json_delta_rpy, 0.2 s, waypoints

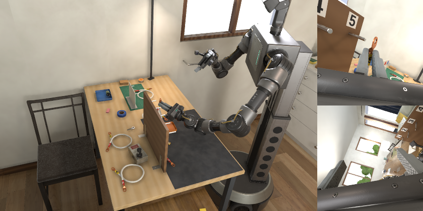R 455 86 1246, 35 93 14, 48 -4 -88, 110. L 684 233 1025, 88 -41 26, -44 -89 10, 9. Base. Camera 610 1553 1924, 5 -82 -57, -100 -9 3

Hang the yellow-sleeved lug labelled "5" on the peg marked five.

{"right": {"position": {"x": -0.5, "y": 0.2, "z": 0.1}, "rotation": {"roll": -0.5, "pitch": -0.4, "yaw": -0.5}}, "left": {"position": {"x": 1.9, "y": -1.2, "z": -4.0}, "rotation": {"roll": 0.0, "pitch": 0.6, "yaw": 0.0}, "grip": 0.00}, "base": {"forward": -0.1, "left": 0.0, "turn_left": 0.0}}
